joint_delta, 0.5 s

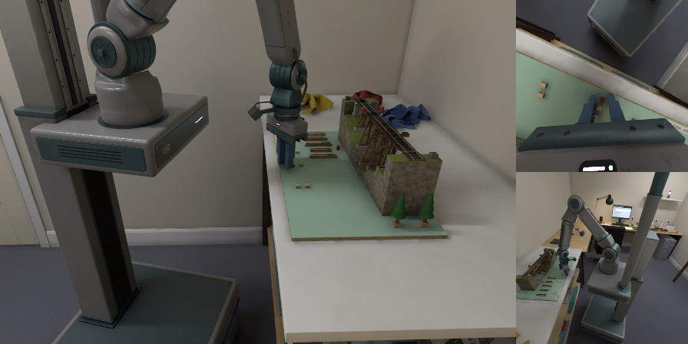R joints 9 40 24 131 -55 19 18, 423 82 26, 1 0 -100, -71 70 0, 23. Torso joints 555. Base. Camera 548 -745 440, -21 86 -47, 97 23 0

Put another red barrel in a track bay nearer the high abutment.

R500500500500500499500485 B500500500
